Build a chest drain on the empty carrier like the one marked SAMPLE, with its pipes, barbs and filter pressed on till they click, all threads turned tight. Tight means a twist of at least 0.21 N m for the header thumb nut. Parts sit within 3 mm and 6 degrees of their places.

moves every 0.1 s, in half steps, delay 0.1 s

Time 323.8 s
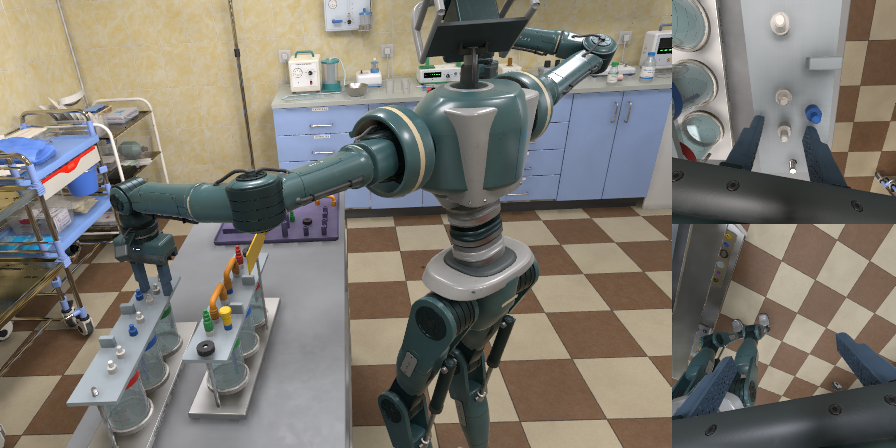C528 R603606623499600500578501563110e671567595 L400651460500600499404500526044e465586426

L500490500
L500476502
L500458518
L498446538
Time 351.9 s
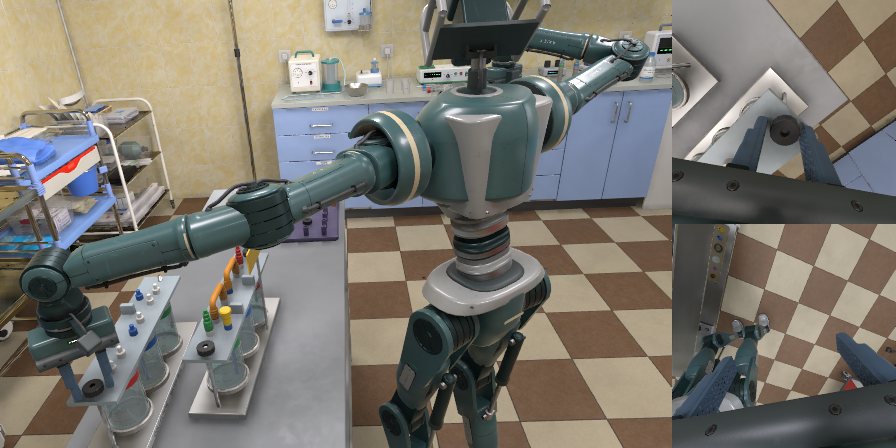C528 R614606605499600500583501555110e679567570 L398650392500600499421500438037e469585411

L500500500500392500500
L500500500500392500500
L500500500500392500500e500500500
L500500500502392500500
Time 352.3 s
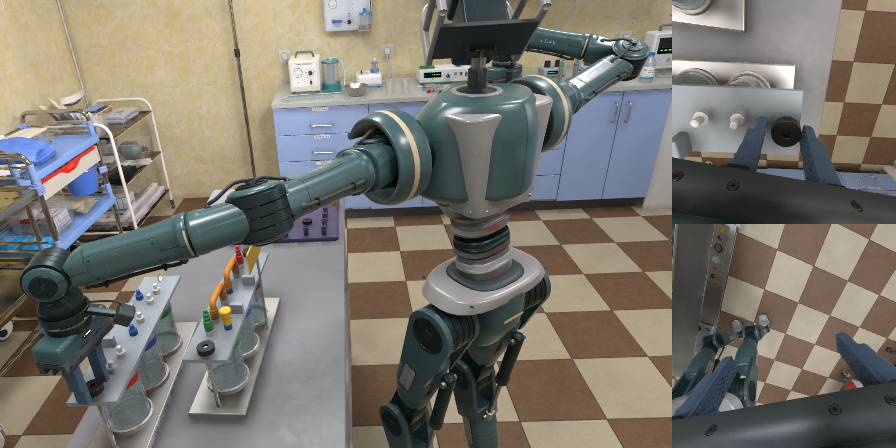C528 R614606605499600500583501555110e679567570 L398650392500600498501498400037e469584411

L500500500502392500500
L500500500500390500500
L500500500500390500500e500498500
L500500500500390500500
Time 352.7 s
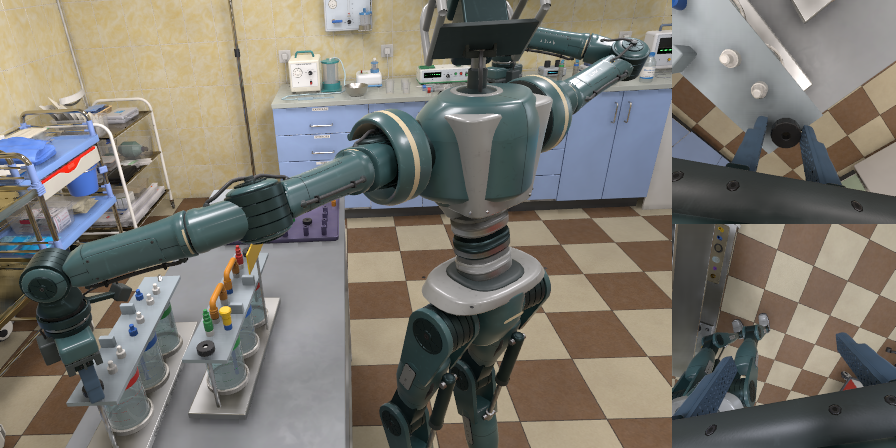C528 R614606605499600500583501555110e679567570 L398650392500600499567499426037e469583411

L500500500500392500500
L500500500500392500500
L500500500500390500500e498500500
L500500500500390500500
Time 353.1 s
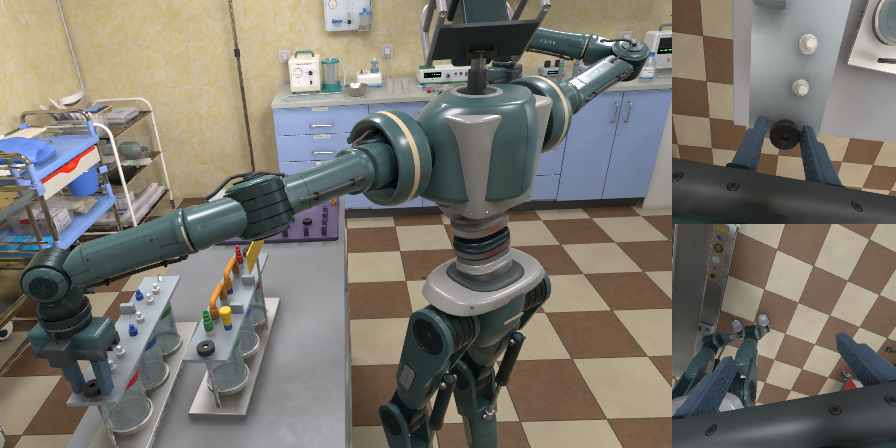C528 R614606605499600500583501555110e679567570 L398650392500600499600500499037e469581412

L500500500502392500500
L500500500502392500500
L500500500500392500500
L500500500500392500500
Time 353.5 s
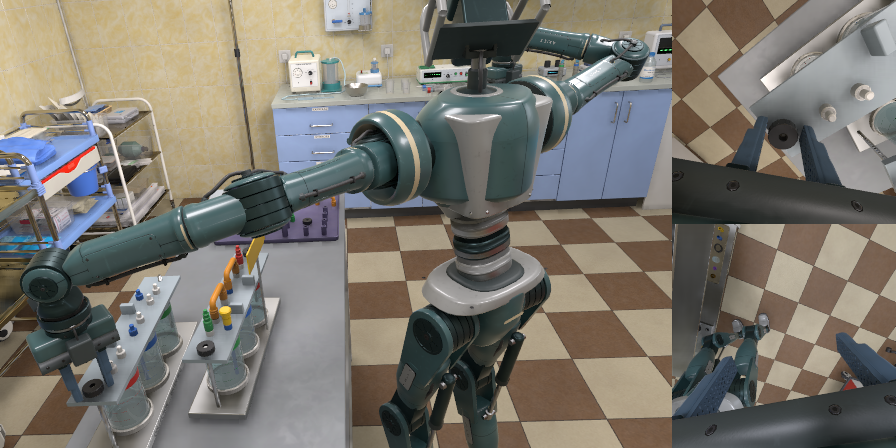C528 R614606605499600500583501555110e679567570 L398650392500600499561501579037e468580412

L500500500500398500500e500500500
L500500500502436500500
hold
hold
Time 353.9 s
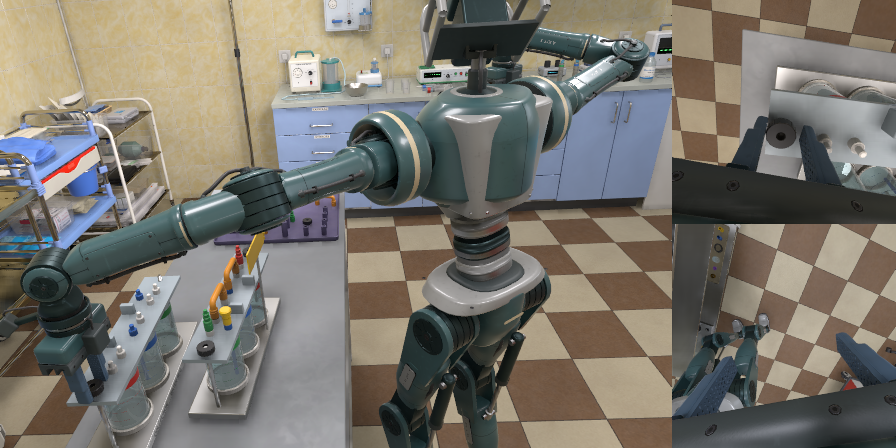C528 R614606605499600500583501555110e679567570 L398650392500600499507501600037e468580412

hold
L500500500498546500486
L500500500498592500500
L500500502500608500500
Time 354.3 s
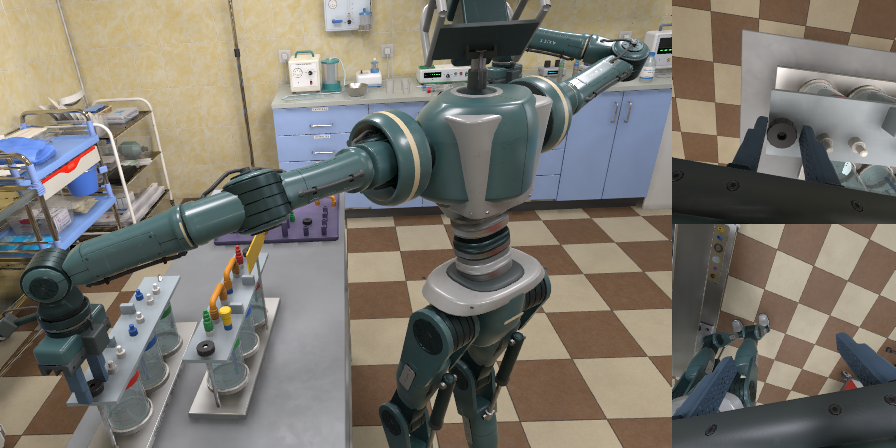C528 R614606605499600500583501555110e679567571 L398650391500600499529501596029e469580412

L498500504500608500500
L498500504500608500500
L498500504500610500493e502514496
L498500504500610500504
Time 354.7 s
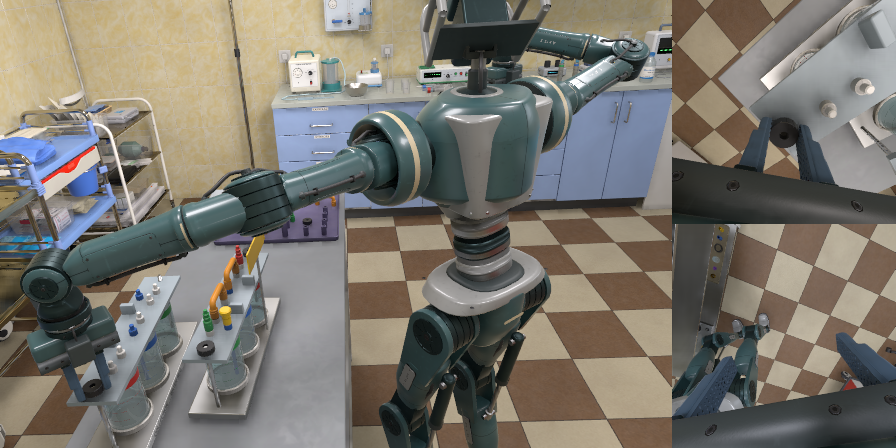C528 R614606605499600500583501555110e679567570 L398650391500600499590500544028e469582412

L498500504500608500500
L498500504500608500500
L498500504500610500500
L498500504500610500500
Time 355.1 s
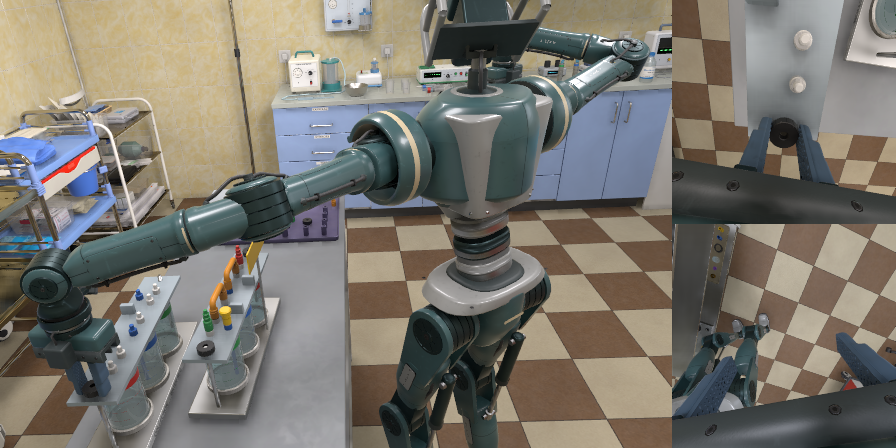C528 R614606605499600500583501555110e679567570 L398650391500600499597499474028e469582411

L498500504500610500500e502510498
L498500504500608500500
L496500504500608500500
L496500504500610500500
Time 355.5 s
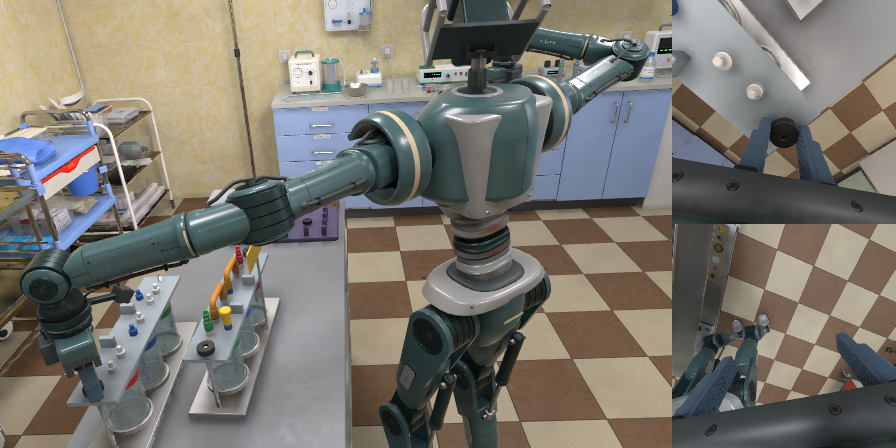C528 R614606605499600500583501555110e679567571 L398650391500600499546499411028e469584411

L496500504498610500500
L496500504498608502500e502506496
L496500504500608502500
L496500504500610500500
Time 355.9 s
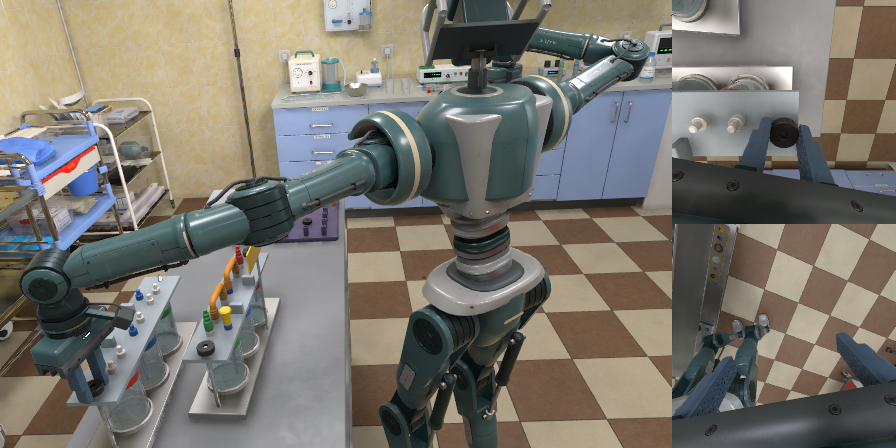C528 R614606605499600500583501555110e679567571 L398650391500600499457499410028e470585411

L496500504500610500500
L496500506500608502500e502510496
L496500506500610502500
L498500506500610502500
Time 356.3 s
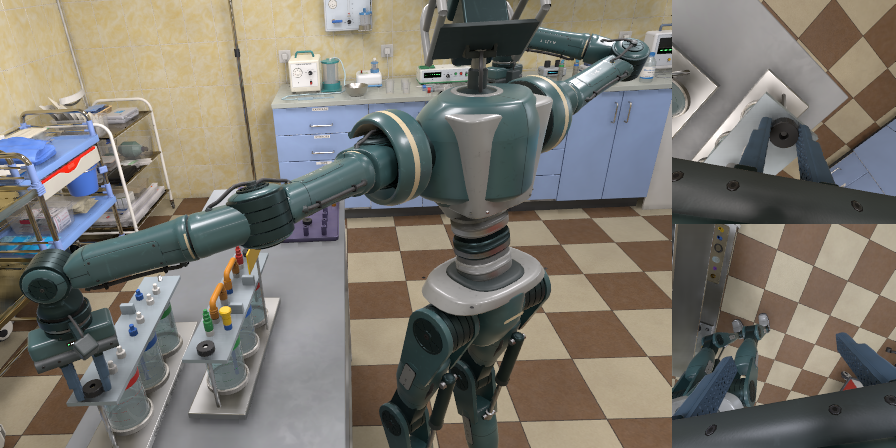C528 R614606605499600500583501555110e679567571 L398650391500600499408500460028e470585411

L498500506500608502500
L498500506500608500500
L498500506500610500500e498506500
L498500506500610500500
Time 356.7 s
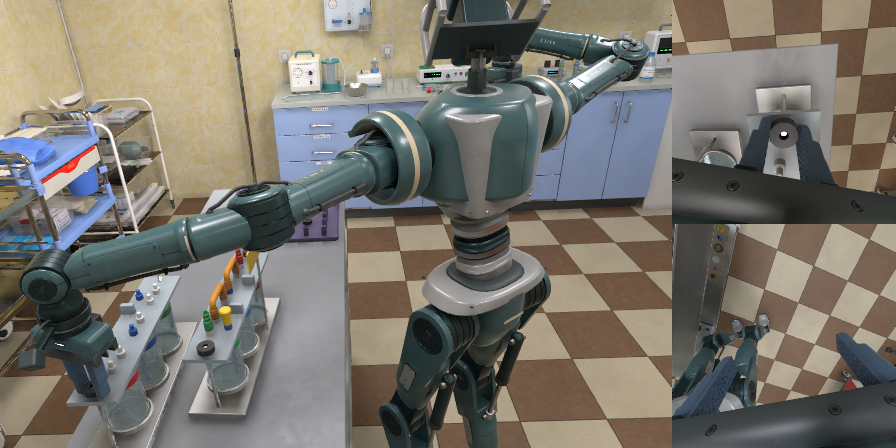C528 R614606605499600500583501555110e679567571 L398650391500600499408501540028e470586411

L498500506500602500500
L498500506500564500500
hold
L498500504500504500500
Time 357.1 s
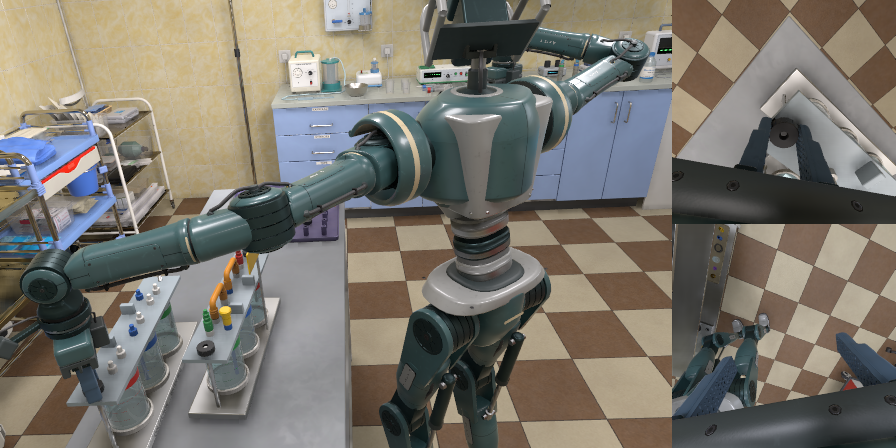C528 R614606605499600500583501555110e679567571 L398650391500600499454501589028e470586410

hold
hold
L498500506500454500510e498502500
L498500506500408500509
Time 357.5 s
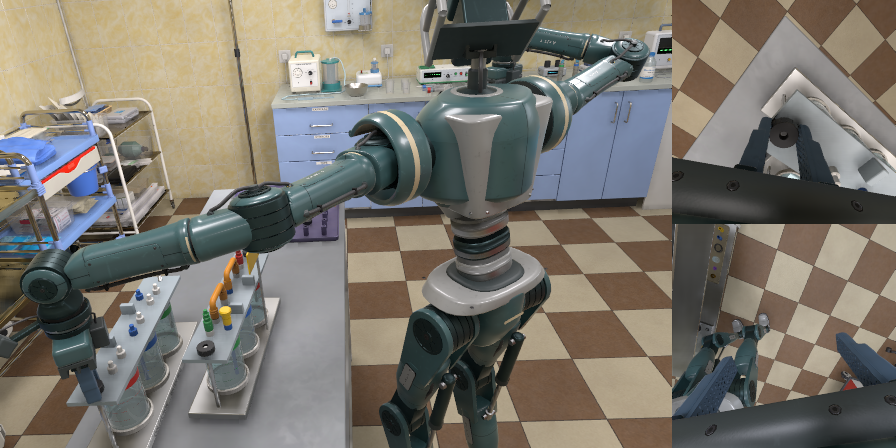C528 R614606605499600500583501555110e679567571 L398650391500600499452501588028e470586410

L498500506502392500500
L500500500500390500500e500500500
L500500498500390500500
L500500498500390500500
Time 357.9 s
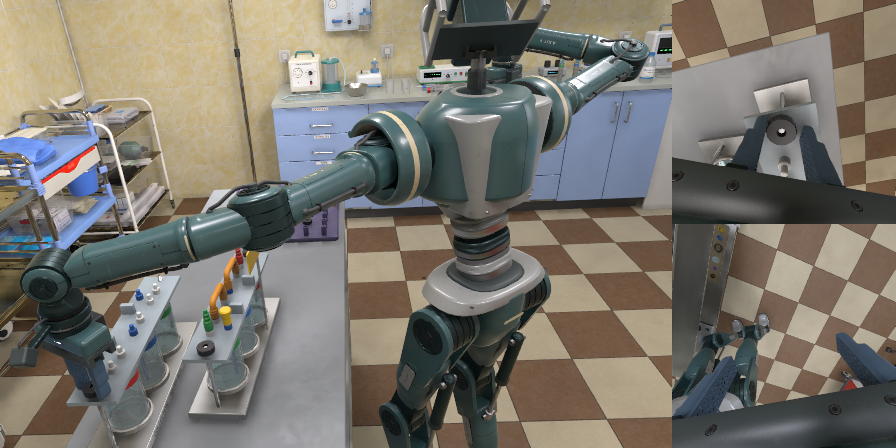C528 R614606605499600500583501555110e679567571 L398650392500600499407501536037e470586411

L500500500500392500500
L500500502500392500500e502498500
L500500500502390500500
L500500498502390500500
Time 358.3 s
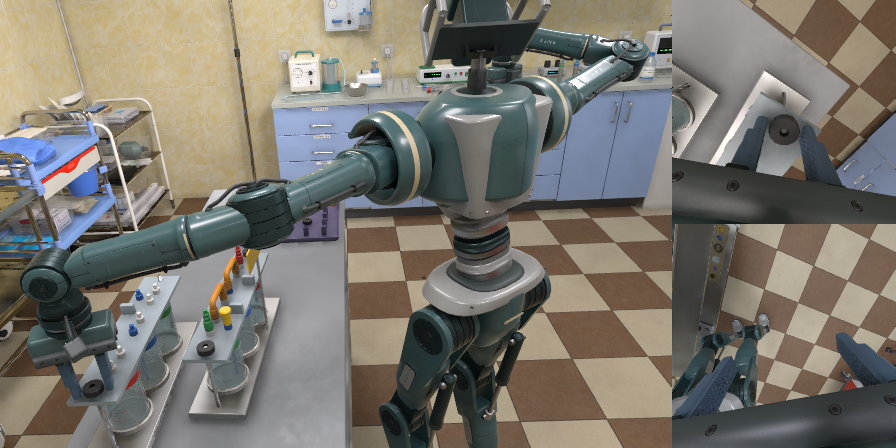C528 R614606605499600500583501555110e679567571 L398650392500600499410500456037e469585411

L500500500500392500500
L500500502500394500500e504502498
L500500500500392500500
L500500498500390500500
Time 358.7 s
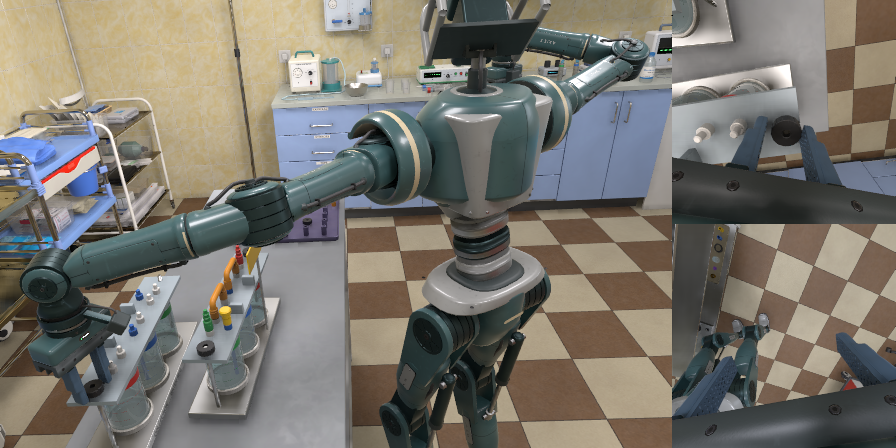C528 R614606605499600500583501555110e679567571 L398650392500600499482499402037e469585411

L500500500500392500500
L500500502500392500500
L500500500500392500500e500500500
L500500500500392500500
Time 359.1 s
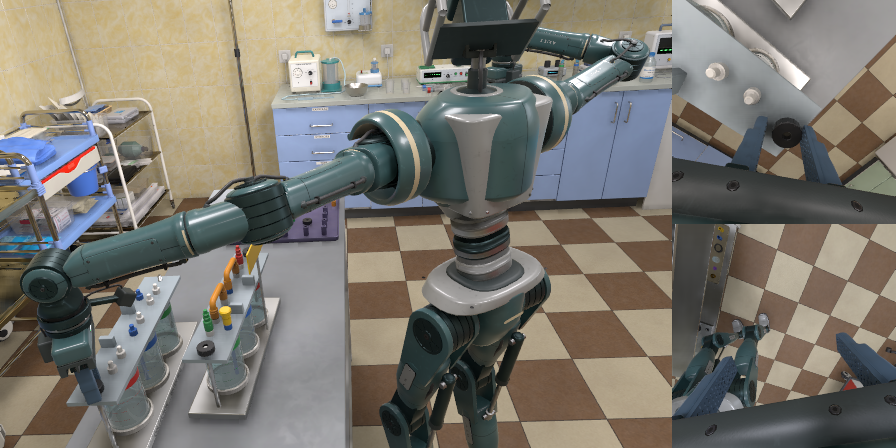C528 R614606605499600500583501555110e679567571 L398650392500600499560499420037e469583411

L500500498500390500500
L500500498500392500500
L500500500502392500500
L500500502502390500500e502500500
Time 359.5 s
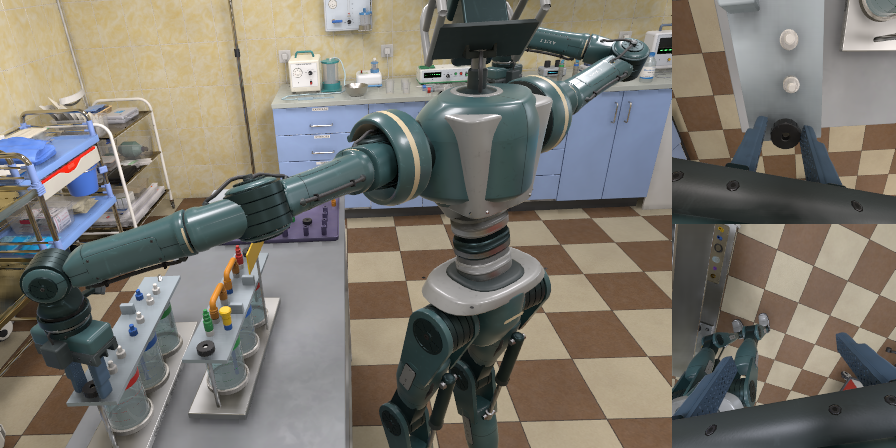C528 R614606605499600500583501555110e679567571 L398650391500600499599500489037e469582412

L500500500500392500500
L500500500500392500500
L500500500500392500500
L500500500500390500500
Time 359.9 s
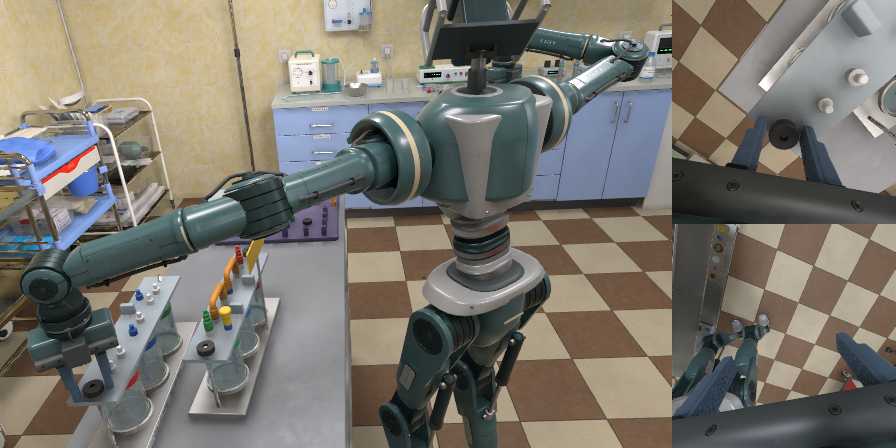C528 R614606605499600500583501555110e679567571 L398650392500600499575501566037e468581412

L500500500502392500500e500500500
L500500500502398500500
L500500500500436500500
L500500500
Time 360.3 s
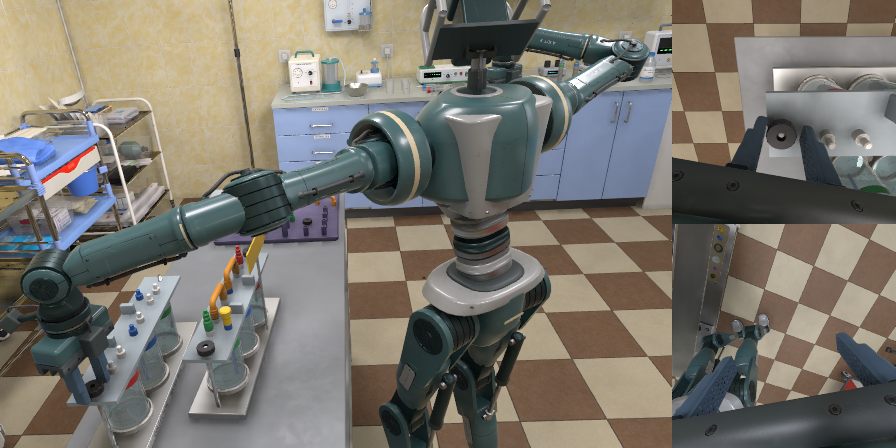C528 R614606605499600500583501555110e679567571 L398650391500600499509501600037e468580412

hold
hold
L500500500500546500485
L500500500500592500500
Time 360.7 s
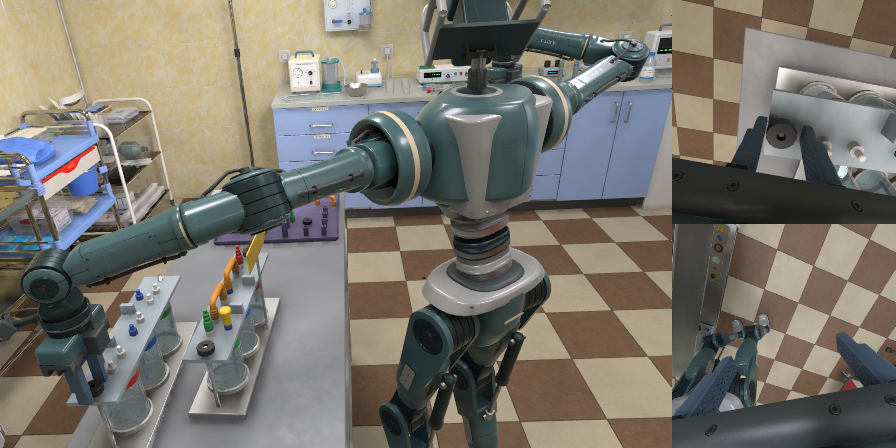C528 R614606605499600500583501555110e679567571 L398650392500600499506501600037e468580412

L500500500500608500500
L500500504500608500500
L500500502500610500500e504510496
L500500502500610500493
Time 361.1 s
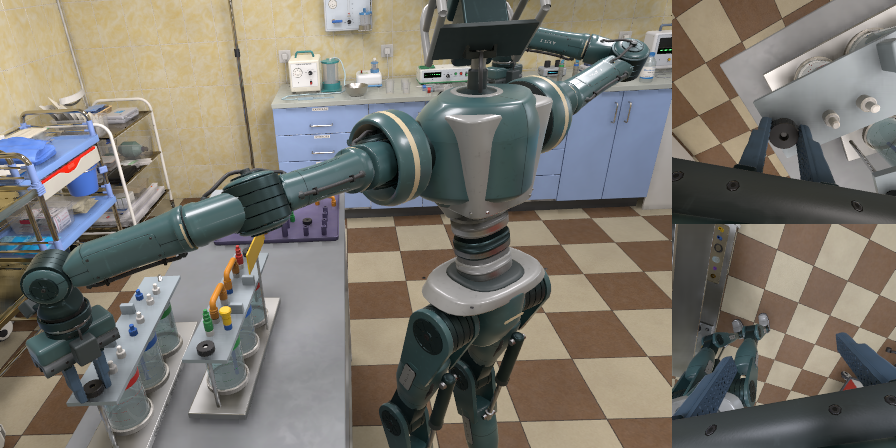C528 R614606605499600500583501555110e679567571 L398650391500600499572501569029e468580412

L498500502500610500504
L498500502498608500500
L498500502498610500500e500508498
L498500502500610500500
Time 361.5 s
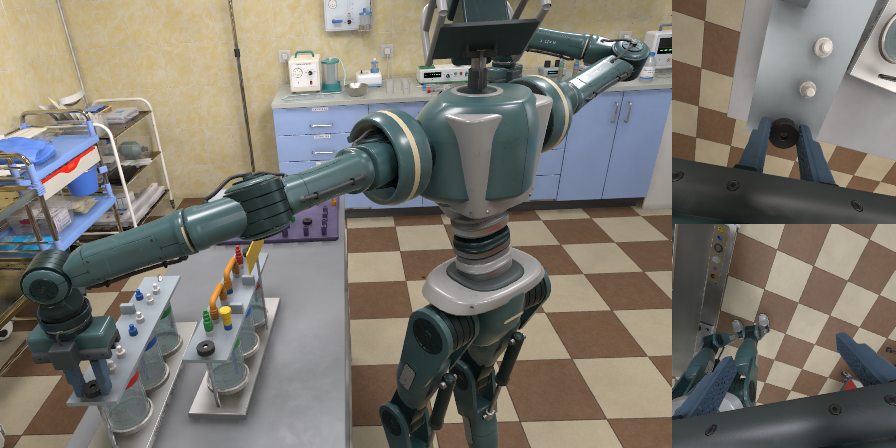C528 R614606605499600500583501555110e679567571 L398650391500600499600500495029e469582412

L498500502500608500500
L498500502500608500500
L496500502500610500500e498510500
L496500504500610500500
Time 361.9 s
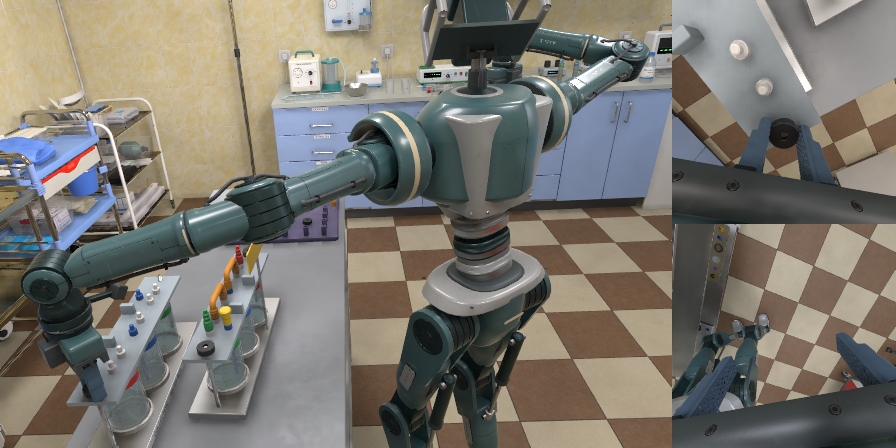C528 R614606605499600500583501555110e679567571 L398650391500600499564499423029e469583411

L496500504500610500500
L496500504500608500500
L496500504500610502500
L496500504500610502500e502510496
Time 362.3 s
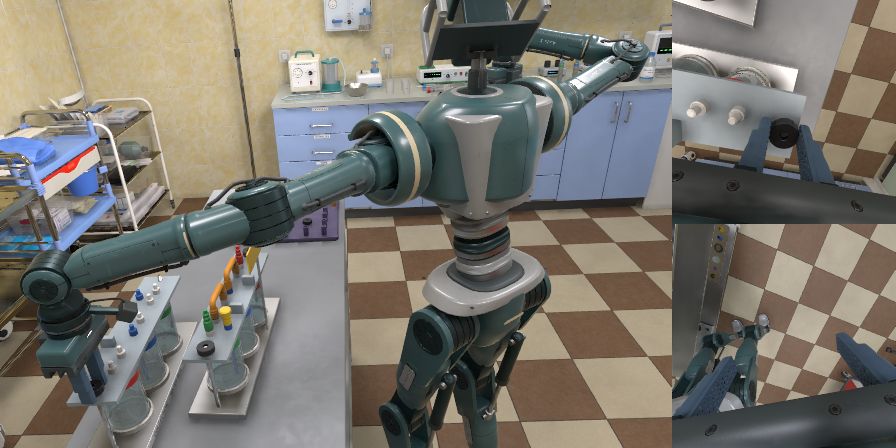C528 R614606605499600500583501555110e679567571 L398650391501600499477499403029e469584411

L496500504500610500500
L496500506500610500500
L496500506500608502500
L496500506500610502500
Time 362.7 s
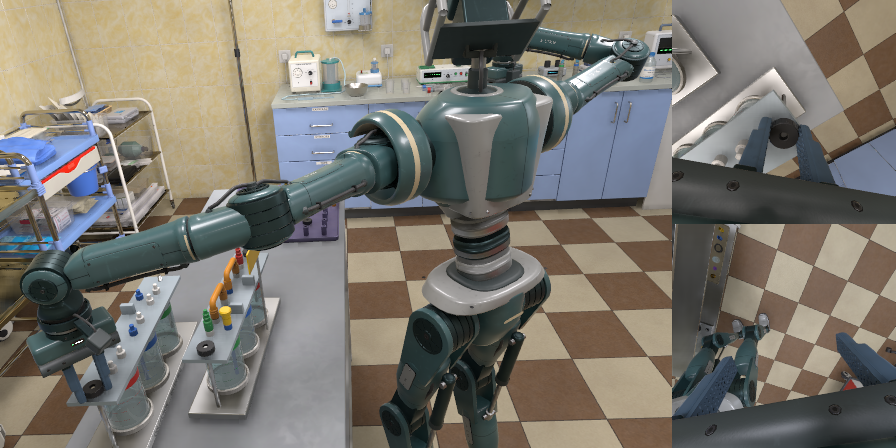C528 R614606605499600500583501555110e679567571 L398650391501600499418500443029e469585411

L496500506500610502500e500506498
L496500506500610500500
L498500506500610500500
L498500506500610500500e502506498
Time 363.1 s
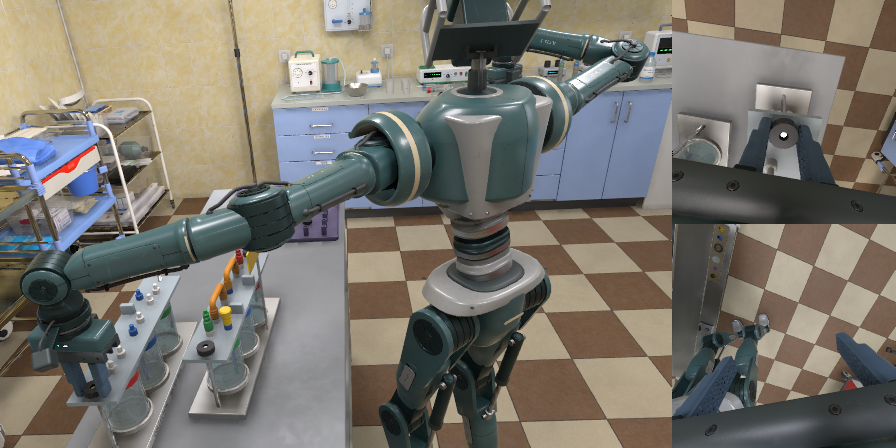C528 R614606605499600500583501555110e679567571 L398650391500600498405501531029e470586411

L498500506500608500500
L498500506500600500500
L498500506500564500500
L498500506500524500500
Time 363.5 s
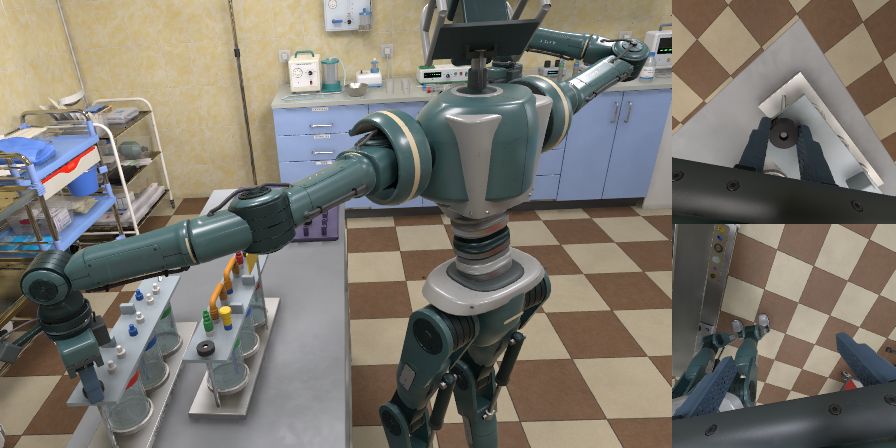C528 R614606605499600500583501555110e679567571 L398650391500600499447501585029e470587410

hold
hold
L500500500
hold
hold
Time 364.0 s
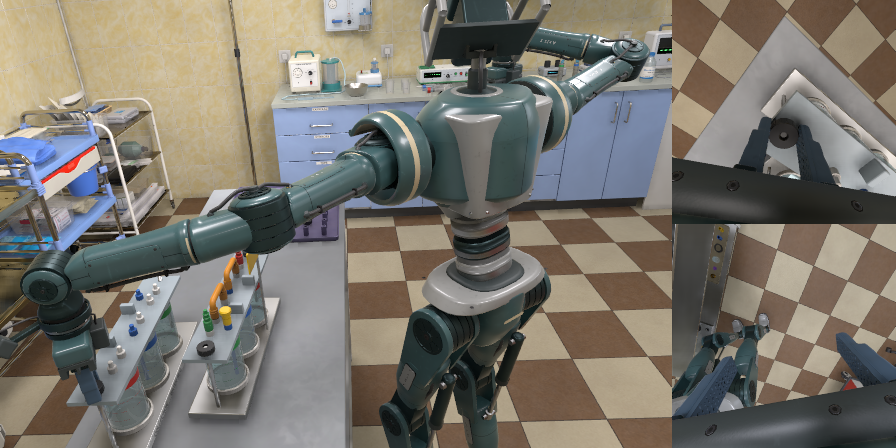C528 R614606605499600500583501555110e679567571 L398650391500600499456501590029e470587410

hold
L500500504502454500510
L498500506502408500508
L498500504500394500500
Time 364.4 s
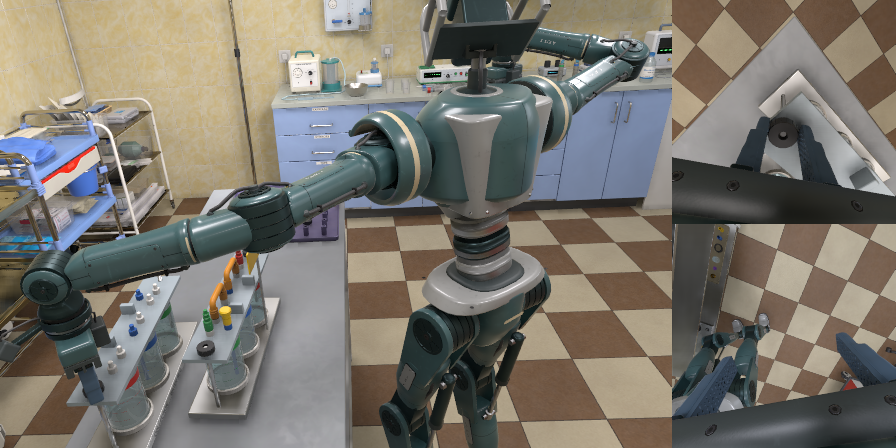C528 R614606605499600500583501555110e679567571 L398650391500600499436500577037e470586410

L500500500500394500500e498498500
L502500500502392500500
L502500498500392500500
L500500498500392500500e498498500
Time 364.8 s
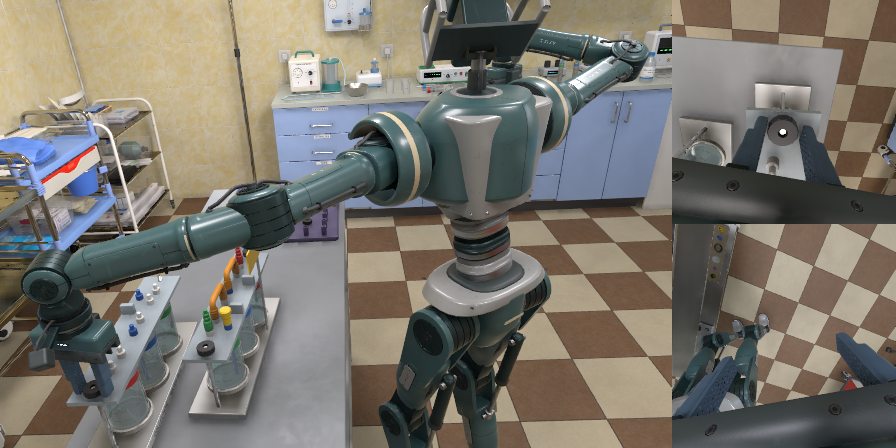C528 R614606605499600500583501555110e679567571 L398650392500600499400500507037e470585411

L498500502500392500500
L500500500500392500500
L500500500500400500500
L500500500500438500500e502502500
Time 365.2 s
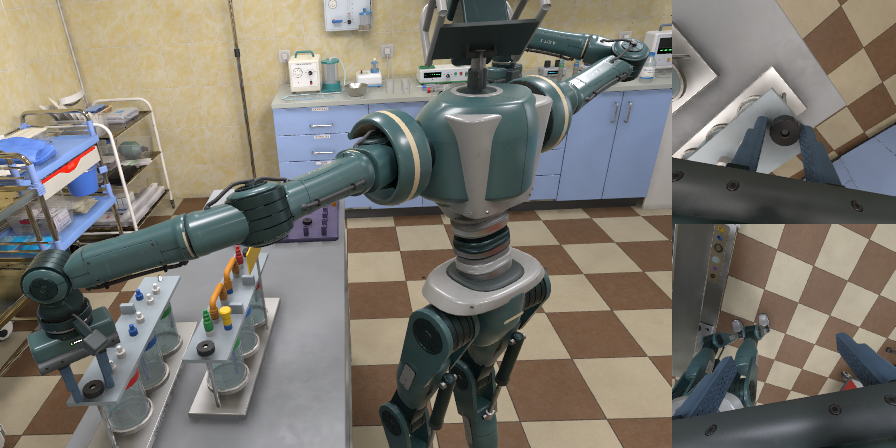C528 R614606605499600500583501555110e679567571 L398650392500600499426499433037e469584411

L500500500500478500500
hold
hold
L500500500500546500486
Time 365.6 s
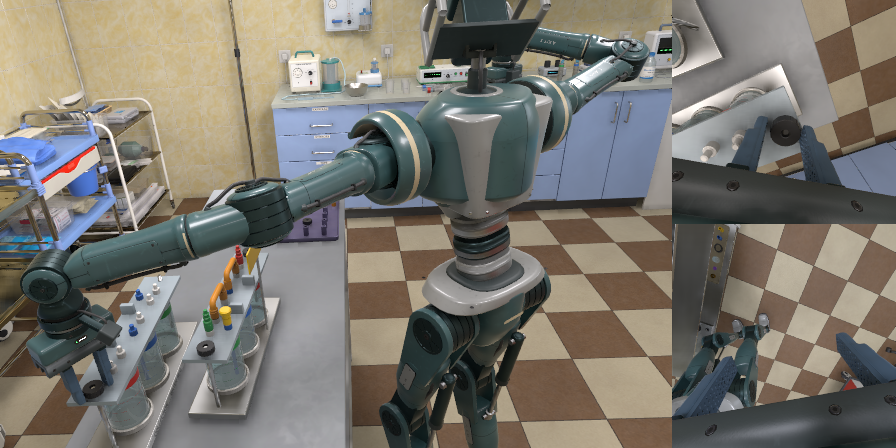C528 R614606605499600500583501555110e679567571 L398650392500600499440499420037e469584411

L500500500500592500500
L500500500500608500500
L500500500500608500500
L500500500500610500500e500508498
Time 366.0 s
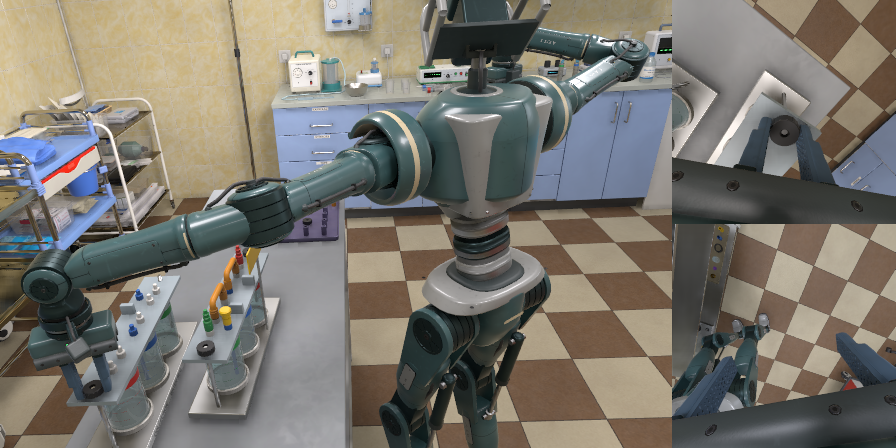C528 R614606605499600500583501555110e679567571 L398650392500600499404500473029e469584411

L498500500500610500493
L498500500500610500504
L496500500500610500500
L496500500500608500500e500510500
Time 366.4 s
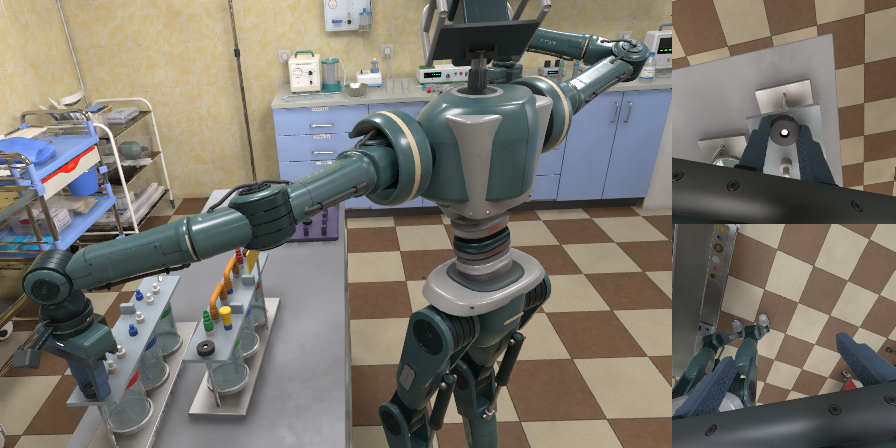C528 R614606605499600500583501555110e679567571 L398650392500600499415501552029e470585410

L494500500500602500500
L494500500500564500500
L494500502500524502500
hold
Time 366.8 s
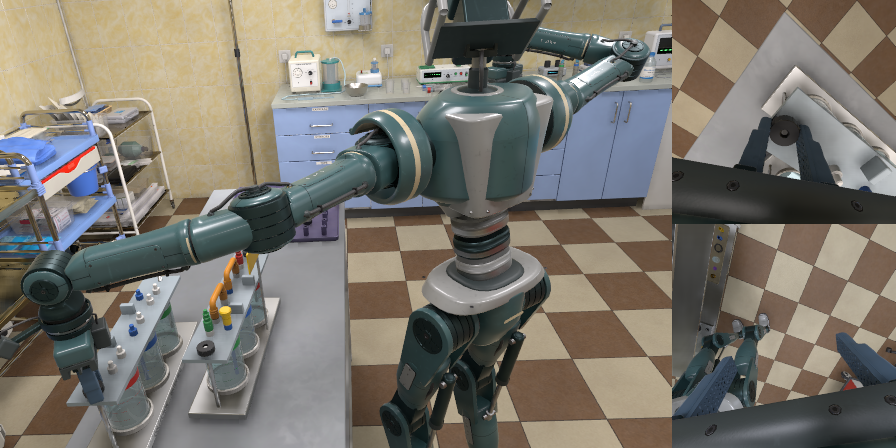C528 R614606605499600500583501555110e679567571 L399650391501600499459501591029e470587410

hold
L500500500500500500500
hold
hold
hold
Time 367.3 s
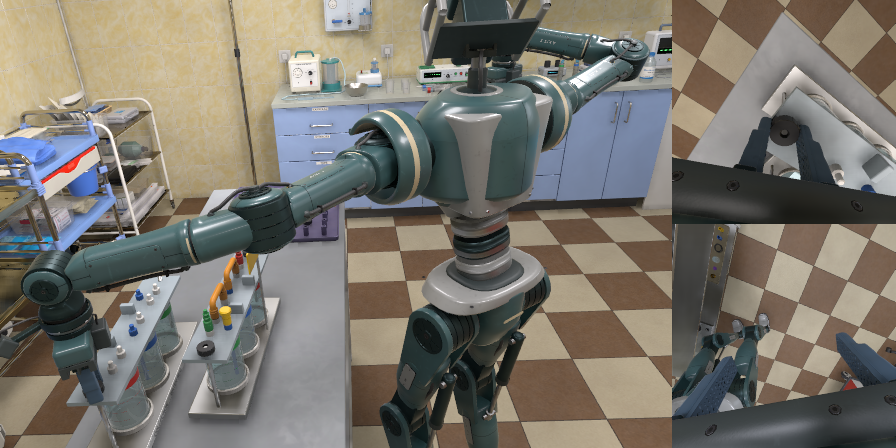C528 R614606605499600500583501555110e679567571 L399650391501600499459501591029e470586410

L498500500500500500515
hold
hold
hold
hold
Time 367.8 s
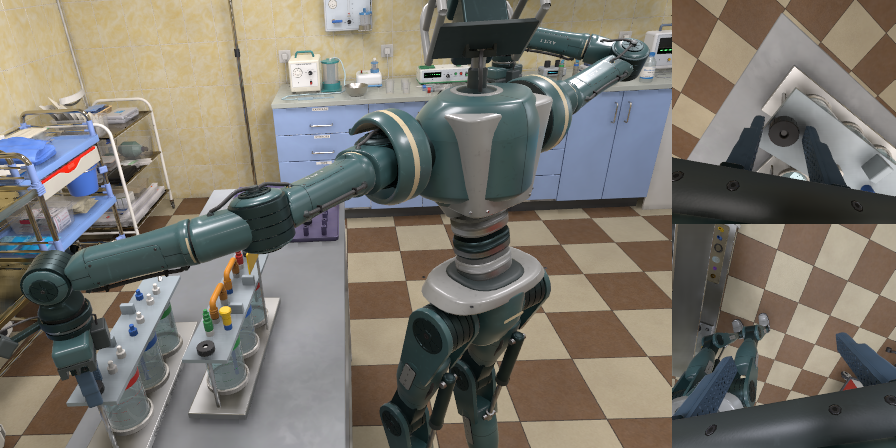C528 R614606605499600500583501555110e679567571 L398650391501600499459501591044e470587410

L498490502500498500500
L496478504500498502500
L494462524498494502500
L494448548500490500500
